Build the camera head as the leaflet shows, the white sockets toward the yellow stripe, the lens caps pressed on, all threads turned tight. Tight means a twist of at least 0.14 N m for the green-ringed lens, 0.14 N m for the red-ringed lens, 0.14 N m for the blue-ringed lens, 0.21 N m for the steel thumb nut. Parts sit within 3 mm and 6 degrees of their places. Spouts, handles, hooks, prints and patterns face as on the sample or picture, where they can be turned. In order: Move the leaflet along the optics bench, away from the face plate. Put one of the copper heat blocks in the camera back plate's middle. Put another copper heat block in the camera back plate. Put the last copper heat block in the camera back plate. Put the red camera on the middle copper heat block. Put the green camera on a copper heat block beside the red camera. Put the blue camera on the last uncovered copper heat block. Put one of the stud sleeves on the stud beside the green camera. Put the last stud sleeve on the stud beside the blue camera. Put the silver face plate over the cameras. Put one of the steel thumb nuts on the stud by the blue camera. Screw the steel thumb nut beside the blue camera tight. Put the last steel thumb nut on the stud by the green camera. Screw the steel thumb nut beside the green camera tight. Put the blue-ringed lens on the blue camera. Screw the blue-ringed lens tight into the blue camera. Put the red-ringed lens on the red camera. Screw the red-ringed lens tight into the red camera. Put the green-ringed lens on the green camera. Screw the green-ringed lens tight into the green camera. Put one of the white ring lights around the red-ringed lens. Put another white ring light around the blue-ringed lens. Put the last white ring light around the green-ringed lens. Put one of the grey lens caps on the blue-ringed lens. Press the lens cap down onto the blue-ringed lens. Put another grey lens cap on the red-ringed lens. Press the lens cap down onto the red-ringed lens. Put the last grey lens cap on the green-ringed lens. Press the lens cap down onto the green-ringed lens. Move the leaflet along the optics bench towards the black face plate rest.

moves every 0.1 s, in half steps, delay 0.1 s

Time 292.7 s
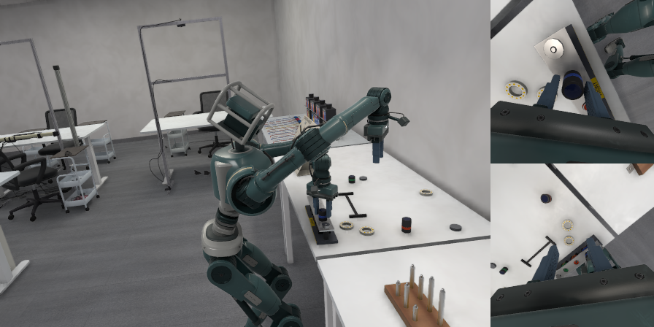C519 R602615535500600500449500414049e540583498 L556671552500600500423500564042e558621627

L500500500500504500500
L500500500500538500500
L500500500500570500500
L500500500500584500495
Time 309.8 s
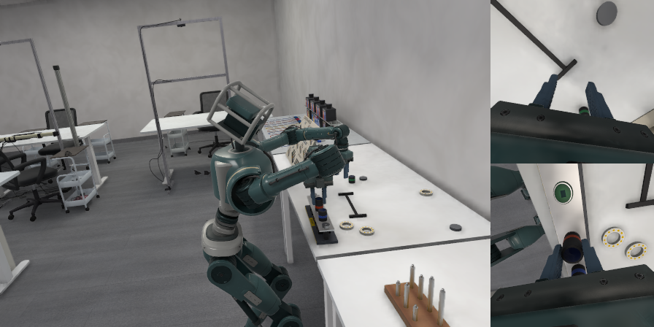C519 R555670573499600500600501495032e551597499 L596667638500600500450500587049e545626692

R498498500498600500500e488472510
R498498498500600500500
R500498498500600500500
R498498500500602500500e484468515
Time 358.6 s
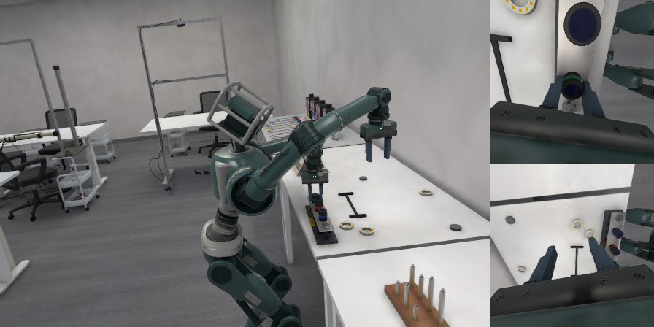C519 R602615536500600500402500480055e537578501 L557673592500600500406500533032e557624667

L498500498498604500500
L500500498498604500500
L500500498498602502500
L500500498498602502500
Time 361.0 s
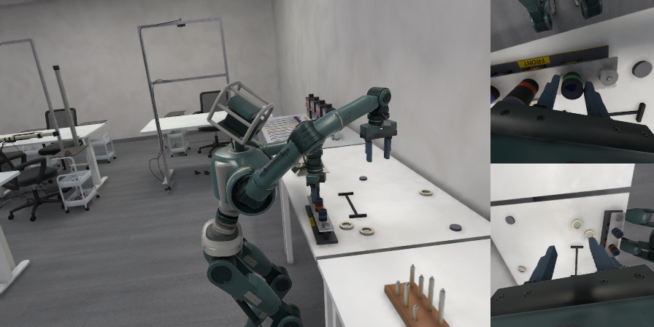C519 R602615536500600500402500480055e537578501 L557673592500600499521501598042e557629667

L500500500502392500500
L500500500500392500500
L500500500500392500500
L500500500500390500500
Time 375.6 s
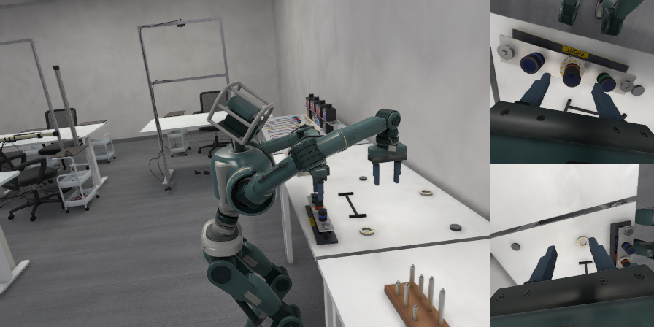C519 R603630518500600500400500495055e535587487 L556658572499600499495500600072e559614647

L500480500
L500488500
L502492500
hold
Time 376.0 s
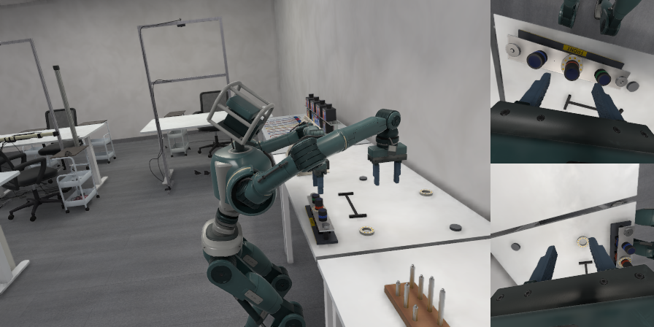C519 R603630518500600500400500495055e535587487 L556652572499600500495500600072e558611646

hold
hold
B501498493
B503494479
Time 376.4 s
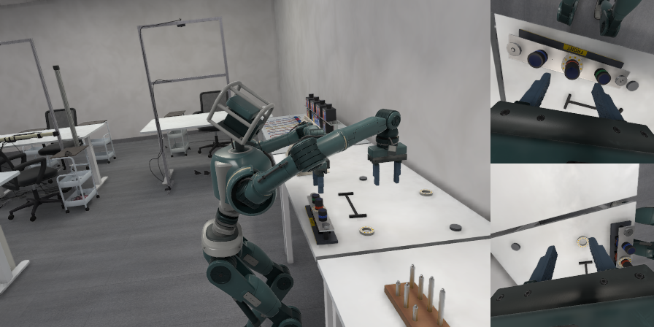C519 R603630517500600500400500496055e534587486 L556652572499600500496500600072e558611645

L500500498 B506490462
B508486448
B509483439
B509482435
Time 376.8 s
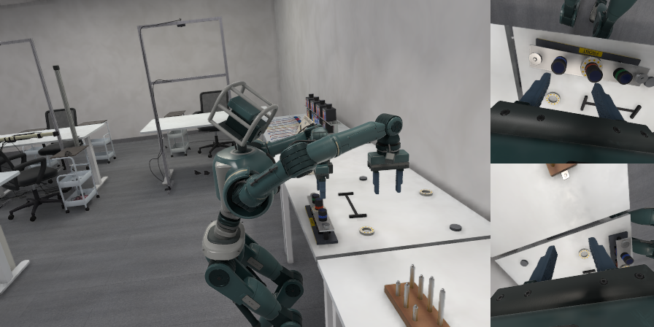C519 R596630497500600500400500509055e526587477 L557652557499600500508500600072e566611633

B509482436
B508484443
B507488453
B505492467
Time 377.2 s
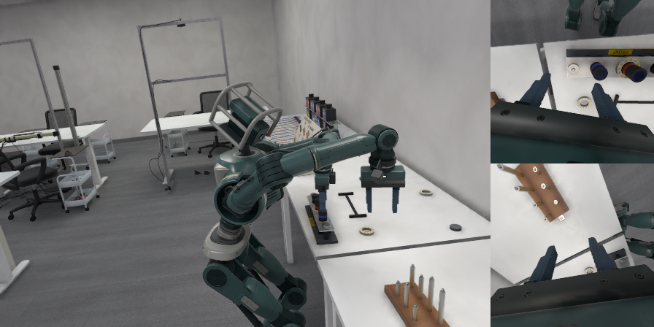C519 R580630466501600500404500528055e504587459 L553652532499600500528500596072e579611602

B502496484
hold
hold
hold
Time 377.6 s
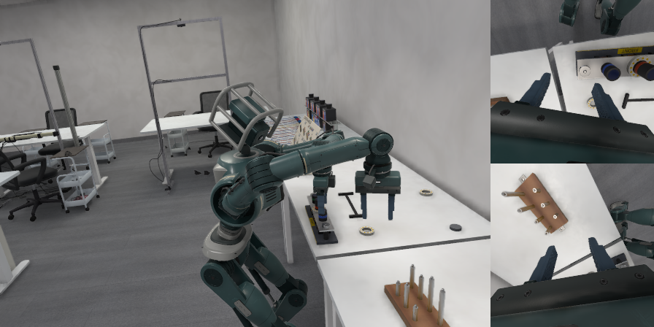C519 R577630462500600500405500531055e501587457 L552652530499600500531500595072e580611598

hold
hold
hold
L520502509500492500500
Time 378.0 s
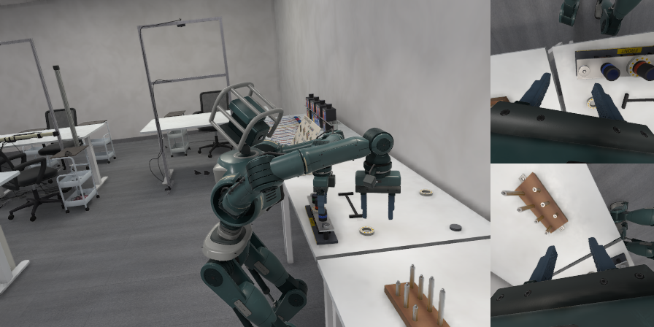C519 R577630462500600500405500531055e502587457 L552652530499600500531500595072e580611598

L543508517500484500500
L563522526500478500500
L574538530500474500500
L578546531500470500500
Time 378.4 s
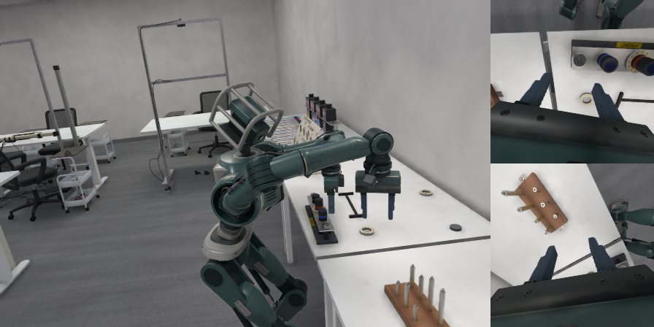C519 R577630462500600500405500531055e502587457 L565657535499600500516500599072e583615607

L578550531502470498500
L574552530502472498500
L572554530500472500500
L572554530500470500500
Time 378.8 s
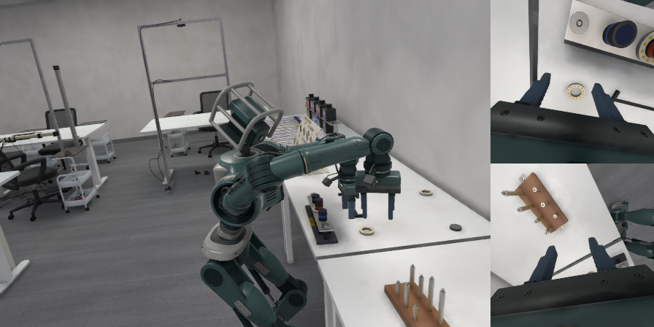C519 R577630462500600500405500531055e502587457 L579667541500600500496500600072e585620614

L570556529500472498500
L561552524500476498500
L548546520500478500500
L531534513500484500500
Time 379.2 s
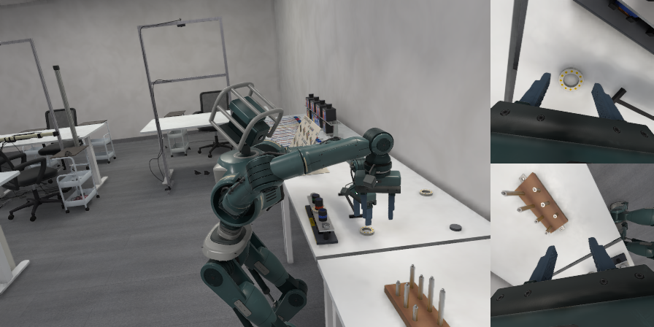C519 R577630462500600500405500531055e501587457 L594679547500600500475500597072e587626621

L517522507500492498500
L509514503500496498500
L504510499500496500500
hold
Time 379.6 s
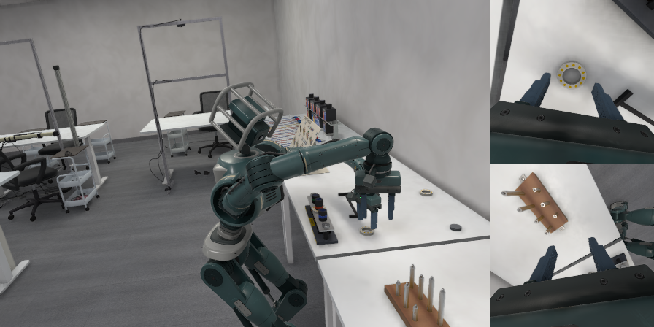C519 R577630462500600500405500531055e502587457 L598684548500600500469500595072e587630623

hold
hold
L498516500
L498532498
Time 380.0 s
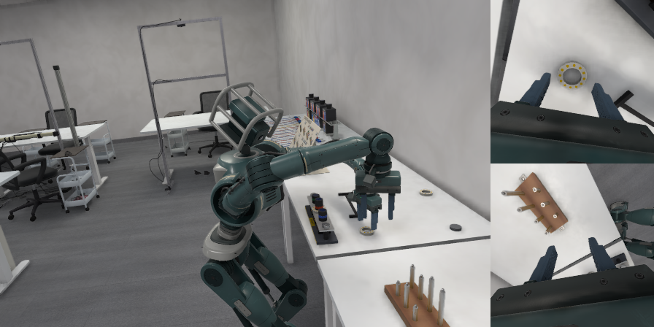C519 R577630462500600500405500531055e502587457 L597685548500600500468500595072e587630622

L498532500
L500522500
L500514500
L500510500
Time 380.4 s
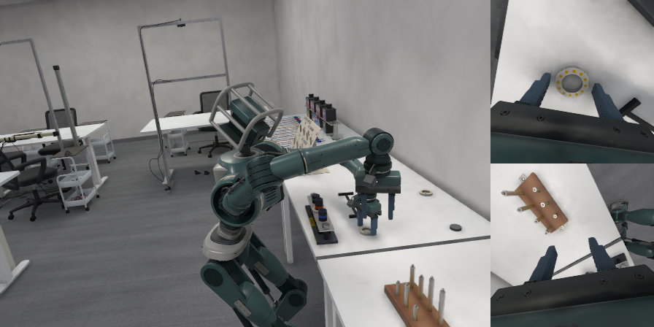C519 R577630462500600500405500531055e502587457 L597690548500600500468500595072e587633622

hold
hold
L500500500500500500460
L500500500500500500460
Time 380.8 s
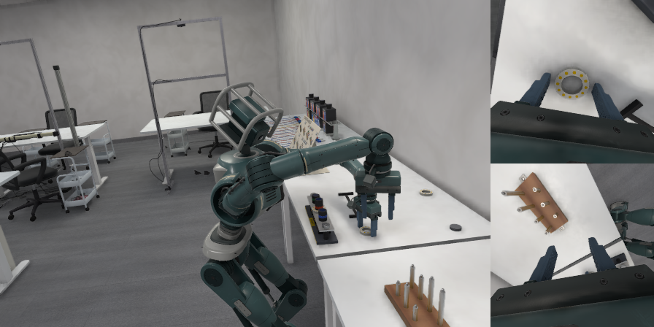C519 R577630462500600500405500531055e502587457 L597691548500600500468500595071e587633622

L500500500500500500460
L500500500500500500460
L500500500500500500490
L500500500500500500490
L500500500500500500490
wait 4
L500474500500508500500
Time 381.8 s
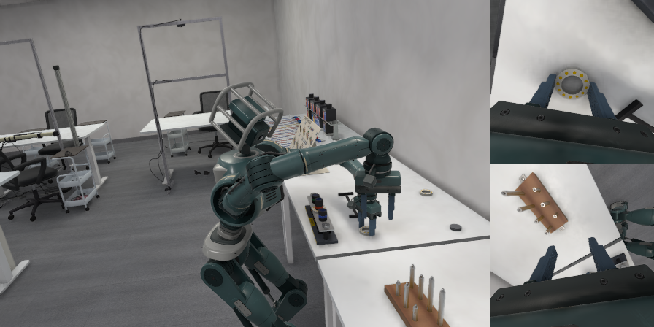C519 R577630462500600500405500531055e502587457 L597691548500600500468500595055e587633622

L498446500500516500500
L490430502500524500500
L480428501500530500500
L470430501500534500500
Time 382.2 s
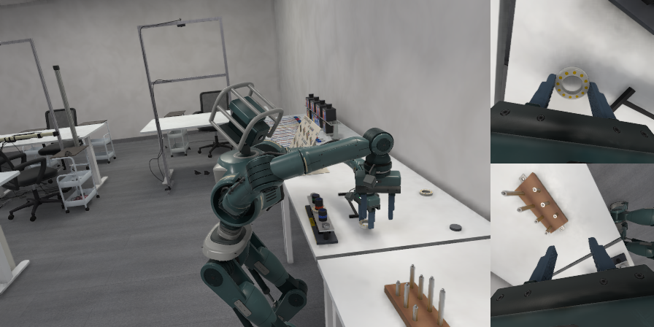C519 R577630462500600500405500531055e502587457 L596679548500600500482500598055e587627623

L460434503502536500500
L450442506502536502500
L440450506500536502500
L434458507500536502500
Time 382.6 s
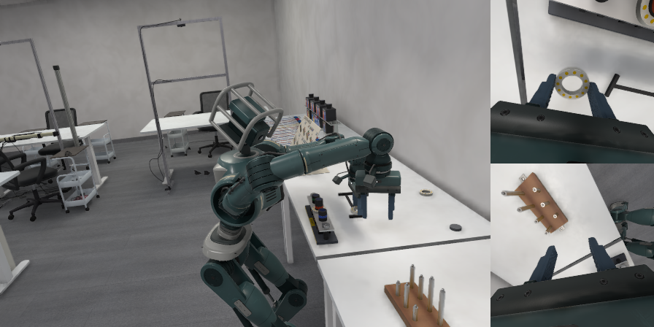C519 R577630462500600500405500531055e502587457 L586665549500600500510500600055e586620624

L430468508500534500500e496478501
L426478508500534500500e496478499
L424486509500534502500e499492492
L426496506500534502500e500498488
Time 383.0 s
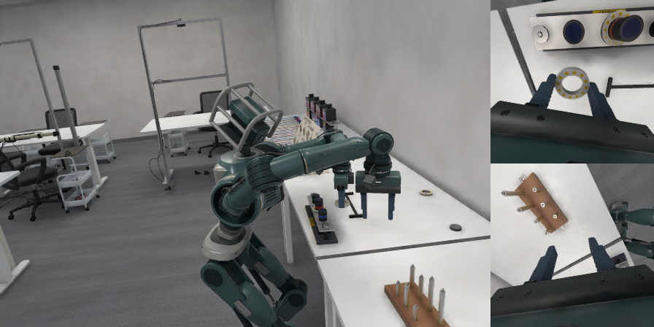C519 R577630462500600500405500531055e502587457 L572659551501600500533500594055e585617624

L432506505500532502500
L450510504500524502500
L468512503500516502500
L484510503500510500500
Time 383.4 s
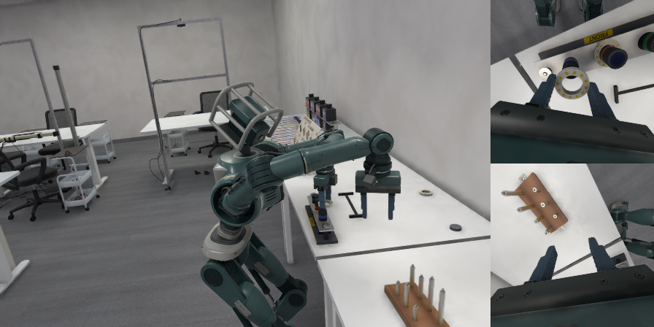C519 R577630462500600500405500531055e502587457 L558660552500600500554500584055e585617621

L494508501500504500500
L498506500
hold
hold
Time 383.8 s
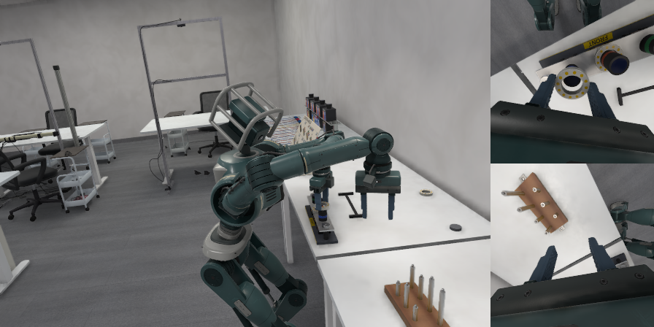C519 R577630462500600500405500531055e502587457 L556662552500600500558500582055e586618620

hold
L500510500
L500522500500502500500
L500520500
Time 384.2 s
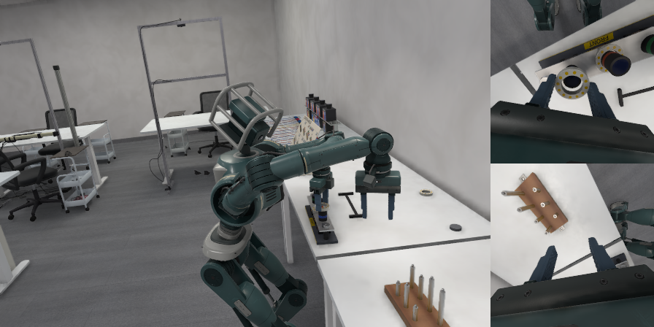C519 R577630462500600500405500531055e502587457 L556663552500600500558500582055e586619620

L502512500
hold
L500502500
hold
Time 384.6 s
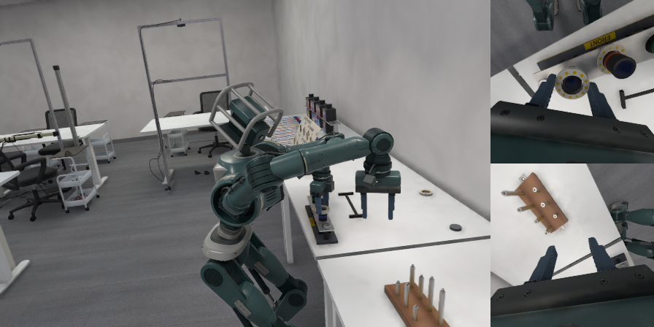C519 R577630462500600500405500531055e502587457 L556666552500600500558500581055e586620620

hold
L500520500
L500542500
L500544500
L500534500
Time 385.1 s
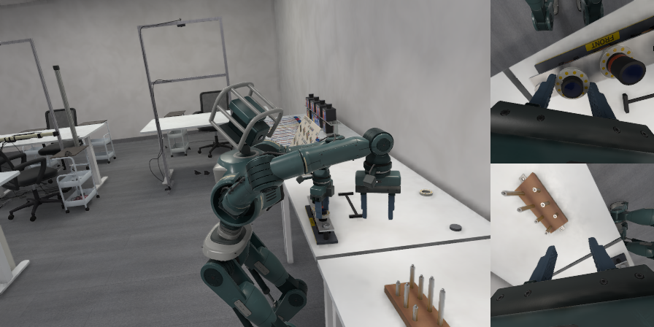C519 R577630462500600500405500531055e502587457 L556673552500600501558500581055e586624620

L498522500
L498512500
hold
hold
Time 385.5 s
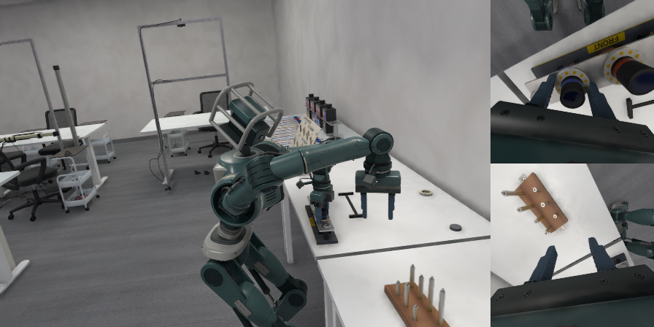C519 R577630462500600500405500531055e502587457 L556676552500600500558500581055e587626621

L502502500500500500511
hold
hold
hold
L500484500
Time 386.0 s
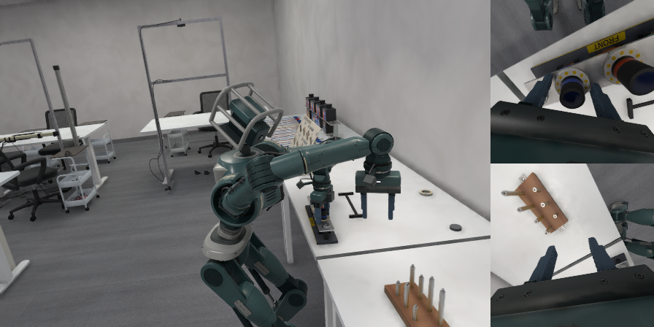C519 R577630462500600500405500531055e502587457 L556676552500600500558500581066e587626621

L500454500
L509434505500488498500
L527430514499470496500
L551446524499454492507
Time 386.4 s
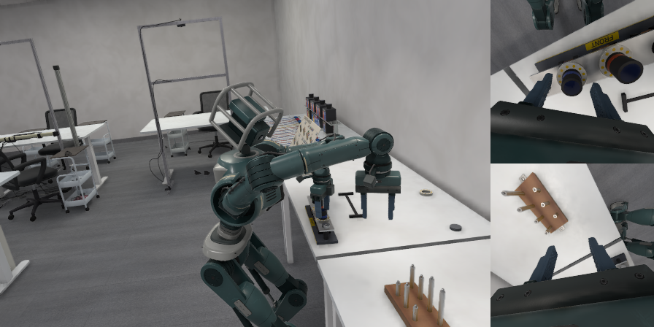C519 R577630462500600500405500531055e502587457 L557667553500600500555500583066e586621621

L571472535500442490500e494474552
L580492541498436488500e494486558
L582500543496434488500e492492558
L584502543494434489500e491500554
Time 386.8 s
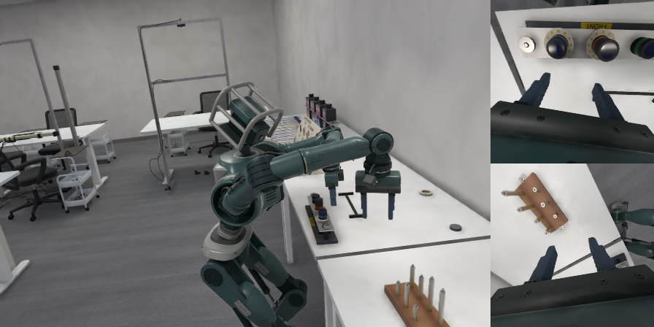C519 R577630462500600500405500531055e501587457 L571660560507600500516498599073e585616632

L584506543494434487500e492506548
L582508543492436487500e491508544
L582510541490436488500e491508540
L582510541490436488500e490508538
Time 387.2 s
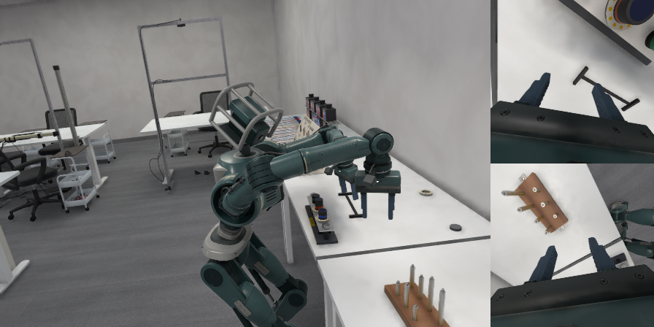C519 R577630462500600500405500531055e502587457 L592661570517599501461506592073e582617646

L582510541488436488500e491510532
L582510541486436486500e491508530
L582512541486436486500
L582514543484436487500
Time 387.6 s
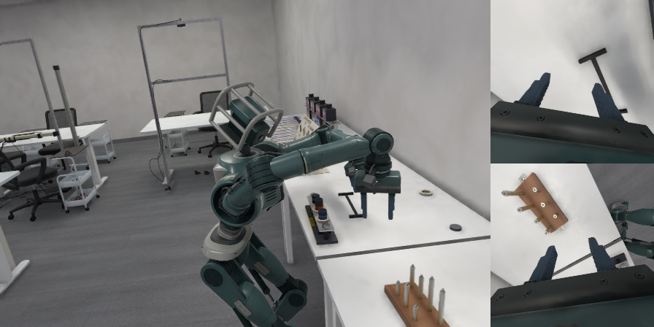C519 R577630462500600500405500531055e502587457 L610663579525597501423519560073e581619652

L582514541482438487500
L582514541482438487500
L582514541479438485500
L582514541477438486500
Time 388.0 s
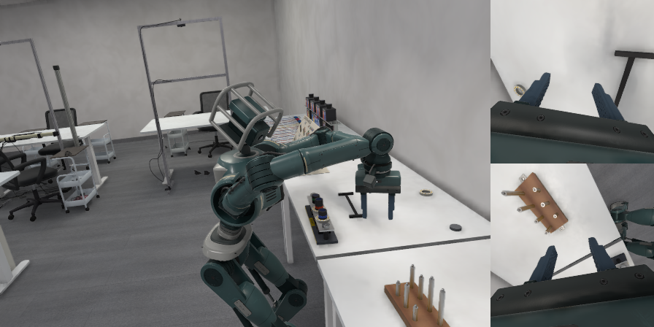C519 R577630462500600500405500531055e501587457 L626666588532595502407531520073e580622656

L582514541475440486500
L580516541475440486500
L580516541475440486500
L582516539473440486500
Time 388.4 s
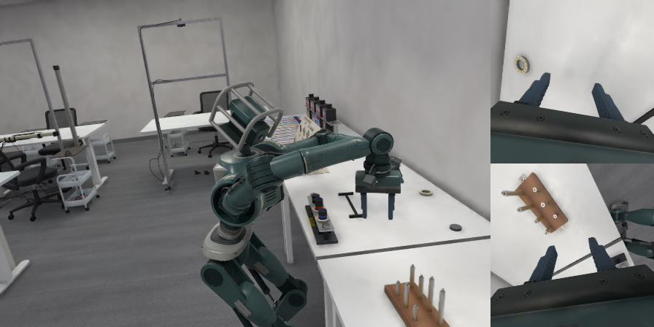C519 R577630462500600500405500531055e501587457 L647670598542591502416540463073e579627657

L582516539471442487500
L582516539469442485500
L580518539467444485500
L580518539467444485500
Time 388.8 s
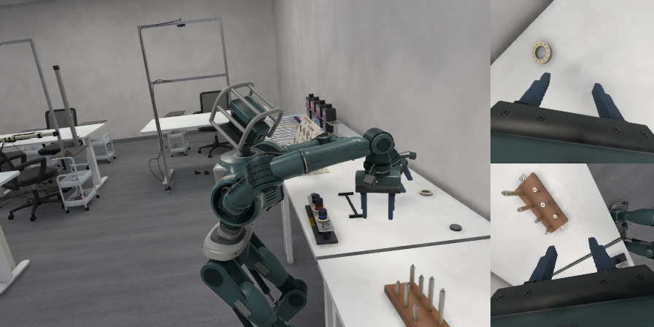C519 R577630462500600500405500531055e501587457 L665674607549587503446533423073e581632654

L582520539467444485500
L579520535467448485500
L570520533467452485500
L557518525472460489500
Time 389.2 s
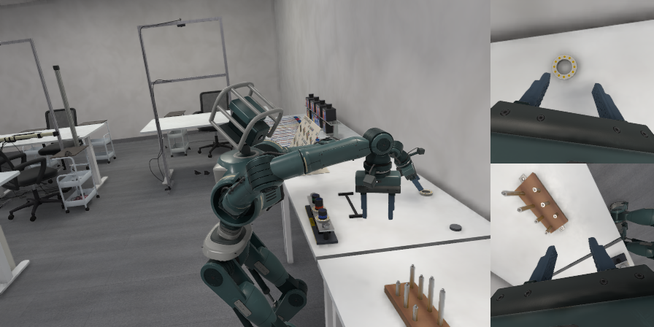C519 R577630462500600500405500531055e501587457 L682679616557582503486514402073e584636646

L539514516480474491500
L521510507489486494500
L511508502495492497500
L504504499498496498500
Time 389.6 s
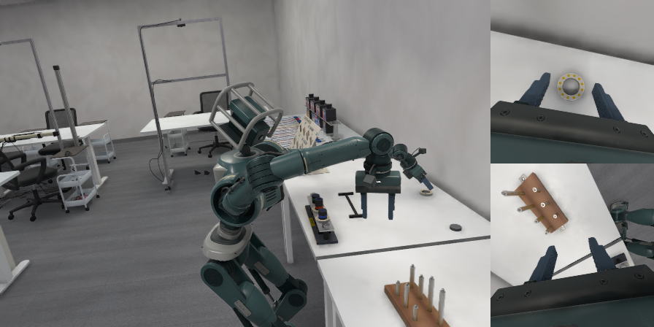C519 R577630462500600500405500531055e502587457 L690682620560580503505501400073e585638640

hold
hold
L502516498
L501532496
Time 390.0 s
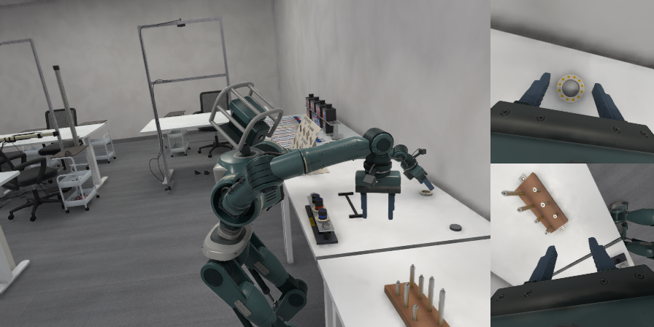C519 R577630462500600500405500531055e502587457 L690682620561580504506500400073e585638640

L499534494
L500524498
L500514500
L498510500
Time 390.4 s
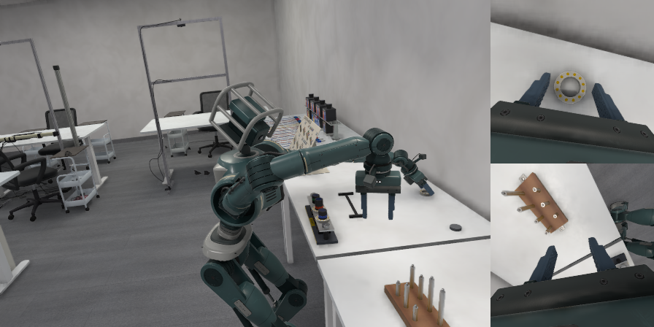C519 R577630462500600500405500531055e502587457 L690688619561579503506500400073e585640639

hold
hold
hold
L502500502500500500460
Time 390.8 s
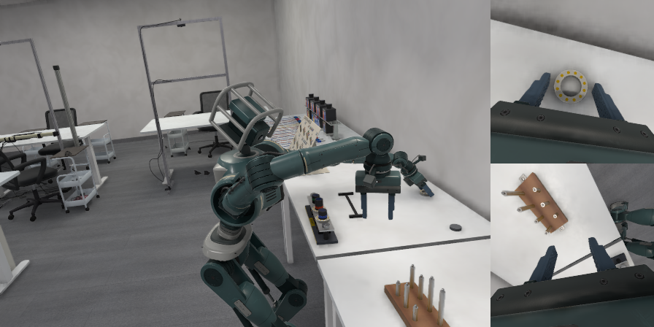C519 R577630462500600500405500531055e502587457 L690690619561580503505500400073e585641639

L502500502500500500460
L500500498500500500460
L500500498500500500460
L500500500500500500490
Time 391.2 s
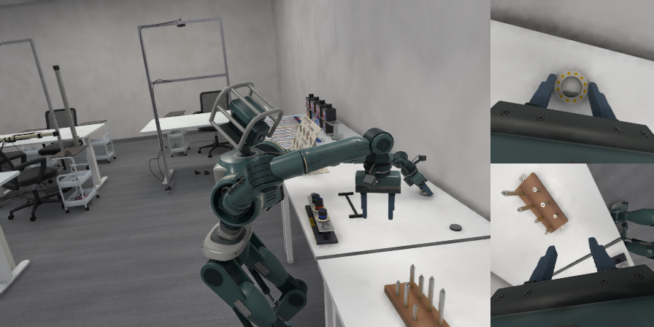C519 R577630462500600500405500531055e502587457 L690690619561580504506500400054e585641638

L500500500500500500490
L500500500500500500490
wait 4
L494470499503508506500
L485442496508518511500
